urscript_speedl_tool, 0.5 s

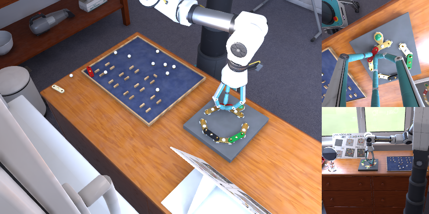R 203 791 640, -3 100 5, -15 5 -99, 5, tips 0 -18 198, 3 3 199, -5 3 199. Base. Camera 837, -2 78 63, 100 3 0

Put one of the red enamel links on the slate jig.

speedl(in_tool([0.002, 0.001, 0.005, 0.00, 0.00, 0.00]), a=5)
rq_move(207)
set_thumb([0.000, -0.030, 0.008])
set_index([0.062, 0.037, 0.014])
set_middle([-0.061, 0.034, 0.012])
set_base([0.000, 0.000, 0.000])
